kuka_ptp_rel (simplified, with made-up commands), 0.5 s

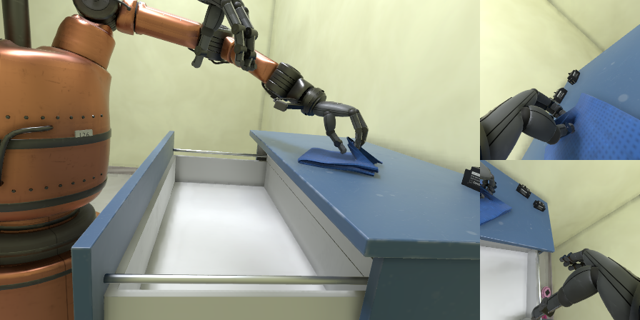R joints -41 57 -23 83 -42 22 62, 591 68 369, 0 0 -100, 100 0 0, 81, tips 13 -10 103, 18 89 104, 3 90 105, -11 90 102. L joints -126 -80 -121 70 21 -19 -102, 700 367 242, 45 2 -89, -89 -7 -45, 14, tips 13 -23 104, 14 -50 105, 3 -49 105, -11 -47 102. Torso joints 131. Camera 877 -247 330, -59 78 -23, 78 62 10

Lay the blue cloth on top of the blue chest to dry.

R: PTP_REL {A1 0.02, A2 0.30, A3 -0.19, A4 -0.13, A5 0.28, A6 -0.22, A7 -0.14}
L: PTP_REL {A1 -1.56, A2 11.15, A3 -13.50, A4 -2.68, A5 47.12, A6 2.65, A7 -28.41}
L: GRIP(0.1)
SET_torso({t1 1.7})
